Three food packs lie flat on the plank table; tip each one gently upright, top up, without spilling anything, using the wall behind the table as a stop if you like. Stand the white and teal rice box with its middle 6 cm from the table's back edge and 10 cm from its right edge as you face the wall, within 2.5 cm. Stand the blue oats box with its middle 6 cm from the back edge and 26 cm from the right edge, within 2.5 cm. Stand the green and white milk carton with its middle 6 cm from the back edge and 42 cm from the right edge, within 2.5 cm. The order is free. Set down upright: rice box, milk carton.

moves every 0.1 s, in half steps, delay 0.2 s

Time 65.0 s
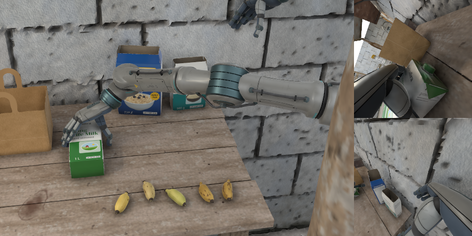C534 R557643582462585464445511583093t515490622i521603619m504605623r487605619l472601598e672594605 L441705516493593465598513515093t515518617i521387614m504401623r487391617l473402600e535637485

Lt500491503i500505502m500502501r501498499
Lt501493502r500498499
Li500505502m500504500
Lt502500500l500499499
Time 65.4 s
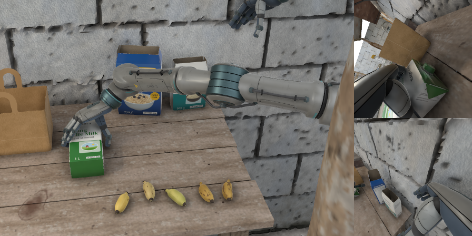C534 R557643582462585464445511583093t515490622i521603619m504605623r487605619l472601598e672594605 L441705516493593465598513515093t514512620i521388614m504401623r488390616l472402600e535637485

hold
Li500504502r500499500l500496498
Lt501499500i500505502m500503500l500495497
hold
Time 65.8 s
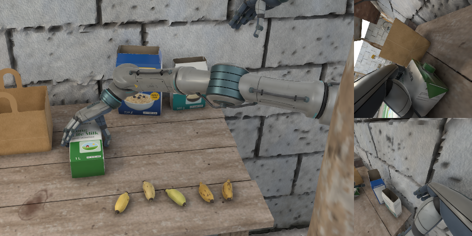C534 R557643582462585464445511583093t515490622i521603619m504605623r487605619l472601598e672594605 L441705516493593465598513515093t515511620i521389615m504402623r487389616l472401600e535637485

Lr500501501l500499500
hold
Lt500499501i500505502m500504501r500503501l500502501
Lt500497501m500505501r500504501
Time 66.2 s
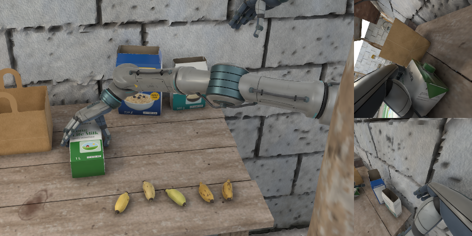C534 R557643582462585464445511583093t515490622i521603619m504605623r487605619l472601598e672594605 L441705516493593465598513515093t515510620i521390615m504403623r487388616l472397597e535637485

hold
Li500505502r500499500l500498499
L500500500
L500492500
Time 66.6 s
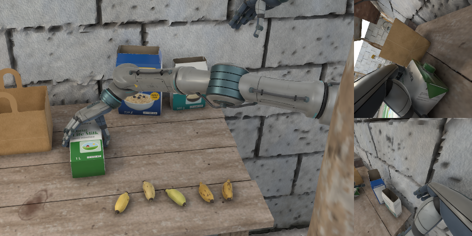C534 R557643582462585464445511583093t515490622i521603619m504605623r487605619l472601598e672594605 L441705516493593465598513515093t515507621i521391615m504403623r487392617l472399598e535637485

L500490500r500501501l500501501
Lt500498501i500505502m500506500r500502501
Lr500503501
Lt500495502i500505503m500511499r500503501l500501501
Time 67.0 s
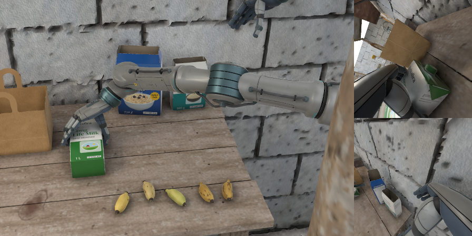C534 R556643582462585464445511583093t515490622i521603619m504605623r487605619l472601598e672594605 L441704516493593465598513515093t515507621i521394617m504404624r487390617l472397598e535636485

Lt500492503i500507504
L500494500t500492502
L503488500m500507500
L502490499m500505500
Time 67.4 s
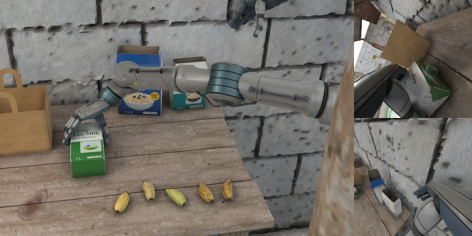C534 R556643582462585464445511583093t515490622i521603619m504605623r487605619l472601598e672594605 L441703516493593465598513515093t515509622i521394618m504407623r487394619l472398598e535636485

hold
hold
L500498500t500490502i500504501m500506500
Lt500481502i500508502m500508500r500501500l500501500
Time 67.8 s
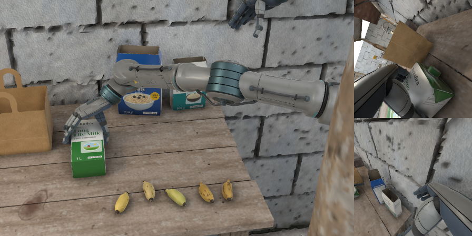C534 R556643582462585464445511583093t515490622i521603619m504605623r487605619l472601598e672594605 L441702516493593465598513515091t515509622i521397619m504408623r487394619l472399598e535635485

Lt501470502i500513503m500511500r500502501l500501501
Lt501470502m500512500r500507502
Lt501470501m500513499l499498499
Lm500514499r500504501l500499500
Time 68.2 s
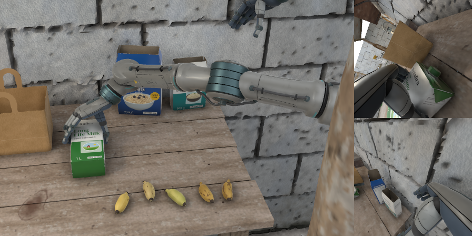C534 R556643582462585464445511583093t515490622i521603619m504605623r487605619l472601598e672594605 L441702516493593465598513515088t515507622i521399620m504408623r487395619l472399599e535634485

L500498500r500502500l500501501
L502490496507500502500
L502482493514500504500
hold
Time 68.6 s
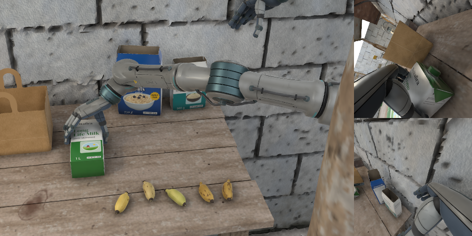C534 R556643582462585464445511583093t515490622i521603619m504605623r487605619l472601598e672594605 L441701516493594465598513515087t515506622i521400620m504408623r487401620l472399599e535635485

L502490499504500502500r500501500l500501501
L501494502
hold
Lt499469500m500516499r500502500l500501501
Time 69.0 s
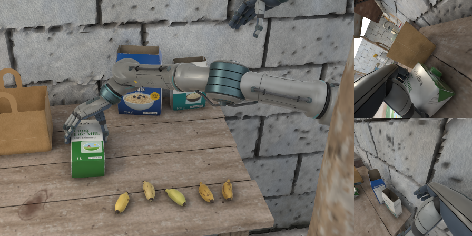C534 R556643582462585464445511583093t515490622i521603619m504605623r487605619l472601598e672594605 L441700515492595471598513516086t516505622i521401620m504408623r488402620l472401600e534631479

Lt499466500i499510502
Lm500517499r500502500l500502501
Lr500502500
hold
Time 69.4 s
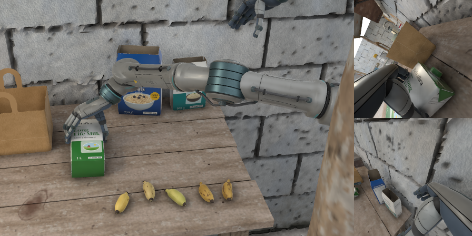C534 R556643582462585464445511583093t515490622i521603619m504605623r487605619l472601598e672594605 L441700515492595471598513516085t516505623i521401620m504407623r488404620l472402600e534631479

hold
L500492497503500500500
L500488494507500499500i500510502m500518499r500502500
L501482489514502498500
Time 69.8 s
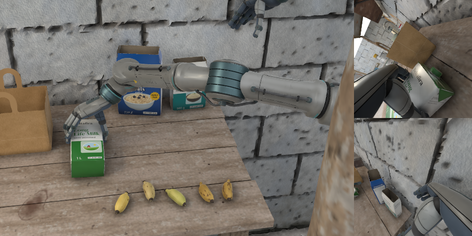C534 R556643582462585464445511583093t515490622i521603619m504605623r487605619l472601598e672594605 L441700515492595471598513516085t516505623i521401620m504407624r488405620l472403601e534631479

L501476486520502496500
L501472483525500495500t498467499i500509502r500502500
L500466482526500494500
L501472486522502495500
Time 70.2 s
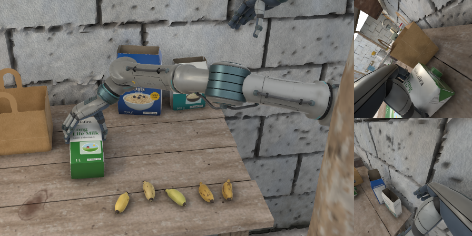C534 R556643582462585464445511583093t515490622i521603619m504605623r487605619l472601598e672594605 L441697513494598483598509516085t516505623i521402620m504408624r488406620l472403601e534629473

L501480492514502498500
hold
Lt498467499i500508502r500503500
hold
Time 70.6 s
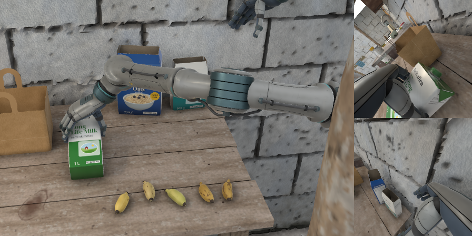C534 R556643582462585464445511583093t515490622i521603619m504605623r487605619l472601598e672594605 L441693511496600497599504516085t515504623i521401620m504407624r488406620l472403601e534627463

hold
Lt498467499i501508502r500504500
hold
L504494499
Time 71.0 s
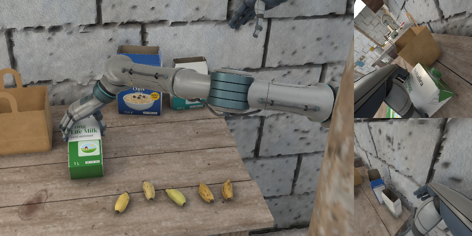C534 R556643582462585464445511583093t515490622i521603619m504605623r487605619l472601598e672594605 L441693511496600497599504516085t515504623i521401620m504407624r487407620l472403601e534627463

Li500508502r500505501
hold
hold
L503490495503500500500
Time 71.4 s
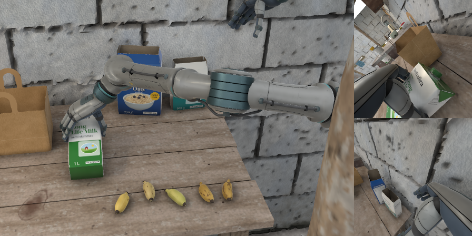C534 R556643582462585464445511583093t515490622i521603619m504605623r487605619l472601598e672594605 L441693511496600497599504516085t515504623i521400620m504407624r487407620l472403601e534627462

L504486489508500501500
L504480481518500503500
L506472474528500505500e511510426
L508470467532498507500e517516415
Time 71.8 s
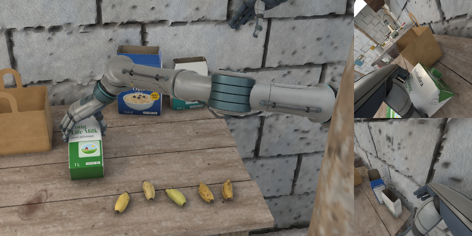C534 R556643582462585464445511583093t515490622i521603619m504605623r487605619l472601598e672594605 L441691510496600501599504516085t515504623i521400620m504407624r487407620l472403601e535627460

L509468464535498507500e524516414
L510470465536500506500e528516421
L508472467536500506500
L508476467536500509500
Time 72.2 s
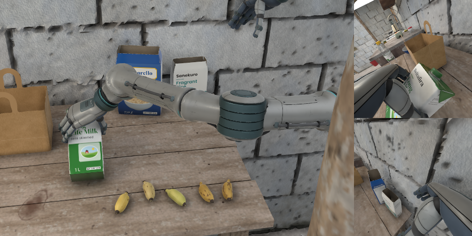C534 R556643582462585464445511582093t515490622i521603619m504605623r487605619l472601598e672594605 L443686504491596525598505518085t514504623i521400620m504407624r487407620l472403601e538629443

L510476471536500509500t500468499r501506501
L509478477538498507500
L507482486536498506500
L504484502535498507500
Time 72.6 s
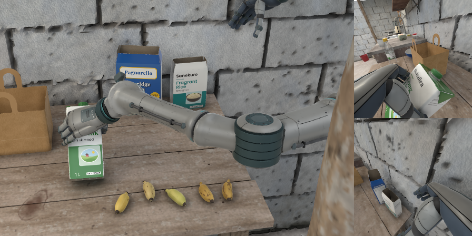C534 R556643582462585464445511583093t515490622i521603619m504605623r487605619l472601598e672594605 L444681498485585550598505520085t512505623i521400620m503407624r487407620l472403601e545634428

L504484517535498507500
L500486528531496508500t504468500i500508502r501505501
L498490535526496506500
L501492538521498506500
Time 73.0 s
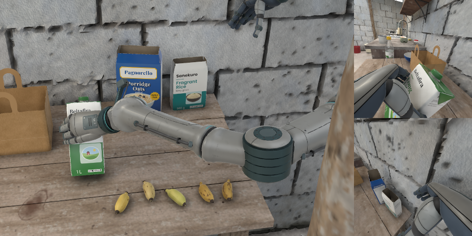C534 R556643582462585464445511583093t515490622i521603619m504605623r487605619l472601598e672594605 L444678500480568570597505523085t511505622i521401620m503408624r487407620l472403601e549637422

L500492534517498504500
L500492531515498503500t505468500i500508502r500503500
L499494530514500504500
L500494528511500504500
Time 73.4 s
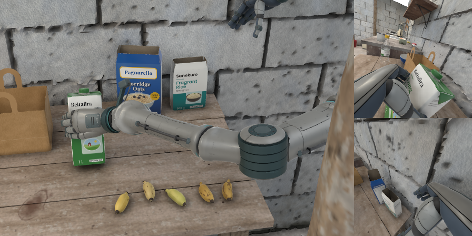C534 R556643582462585464445511583093t515490622i521603619m504605623r487605619l472601598e672594605 L444677508476556579597505525085t512505622i520401620m503408624r488407621l472403601e548638424

L499494527511498504500
L500494528513498502500t505467500r500504501
L500494528513498502500
L499494530513498502500
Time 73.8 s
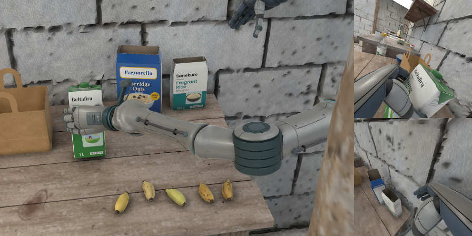C534 R556643582462585464445511583093t515490622i521603619m504605623r487605619l472601598e672594605 L443676515475549584596505526085t512505622i520401620m503408624r487407620l472403601e545638427

L499496533513498502500
L499494533513498502500
L499494530513498502500t506467500r500502500
L500494521
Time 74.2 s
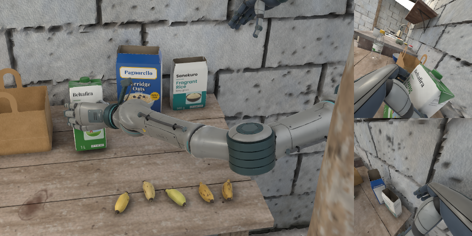C534 R556643582462585464445511583093t515490622i521603619m504605623r487605619l472601598e672594605 L442676522473541587596505527085t513505622i520401620m503408624r487407621l472403601e543641431

L502494512504500502500
L501492504504500502500
L503494500
hold
